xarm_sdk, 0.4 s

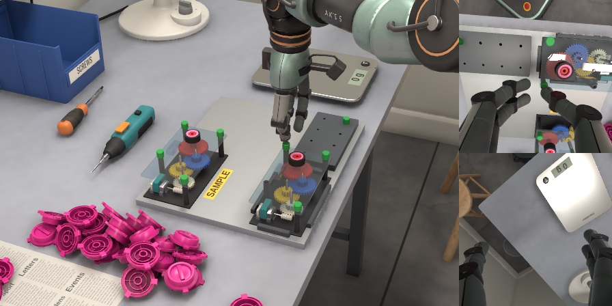R 622 -18 216, 0 0 -100, 0 100 0, 126, tips 0 -75 146, 12 74 147, -12 74 147. L 339 342 91, 2 0 -100, -56 83 -1, 13, tips 0 16 146, 12 -15 147, -12 -14 146. Base. Camera -415 923 735, 69 -43 -59, -55 -83 -4
right.set_servo_cartesian([621.6, -17.6, 216.3, -179.9, -0.1, 180.0])
right.set_gripper_position(850)
right.move_thumb(0.0, -74.9, 145.6)
right.move_index(11.5, 73.6, 146.7)
right.move_middle(-11.5, 73.6, 146.7)
left.set_servo_cartesian([339.4, 341.8, 91.0, -179.2, 0.8, -146.1])
left.set_gripper_position(88)
left.move_thumb(0.0, 15.8, 145.6)
left.move_index(11.5, -14.7, 146.6)
left.move_middle(-11.5, -13.9, 146.4)
base.move(0.0, 0.0, 0.0)

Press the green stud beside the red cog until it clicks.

right.set_servo_cartesian([621.4, -18.1, 216.5, -179.9, -0.1, 180.0])
left.set_servo_cartesian([338.9, 340.6, 78.4, -178.3, 0.1, -144.1])
left.set_gripper_position(87)
left.move_thumb(0.0, 15.6, 145.5)
left.move_index(11.5, -14.9, 146.5)
left.move_middle(-11.5, -13.5, 146.8)
base.move(0.1, 0.0, 0.0)
